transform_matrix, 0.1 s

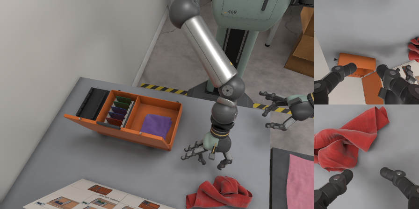R 738 -20 107, 41 1 -91, -5 -100 -3, 40, tips 0 -30 145, 23 103 129, 0 28 147, -23 102 129. L 538 150 168, 17 -66 -73, 97 25 0, 29, tips 0 24 145, 23 -103 129, 0 -23 147, -23 -102 129. Base. Camera 1020 -73 896, -51 -23 -83, -29 95 -9
right matrix: 0.912 -0.047 0.407 0.738 -0.057 -0.998 0.012 -0.020 0.406 -0.034 -0.913 0.107; gripper: 0.040; thumb: 0.000 -0.030 0.145; index: 0.023 0.103 0.129; middle: 0.000 0.028 0.147; ring: -0.023 0.102 0.129
left matrix: -0.182 0.969 0.167 0.538 0.708 0.247 -0.661 0.150 -0.682 -0.002 -0.731 0.168; gripper: 0.029; thumb: 0.000 0.024 0.145; index: 0.023 -0.103 0.129; middle: 0.000 -0.023 0.147; ring: -0.023 -0.102 0.129
base: 0.000 0.000 0.000

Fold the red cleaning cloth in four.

right matrix: 0.904 0.016 0.427 0.751 0.011 -1.000 0.015 -0.015 0.428 -0.008 -0.904 0.103
left matrix: -0.184 0.967 0.176 0.538 0.689 0.254 -0.679 0.151 -0.702 -0.004 -0.713 0.168; ring: -0.023 -0.102 0.130
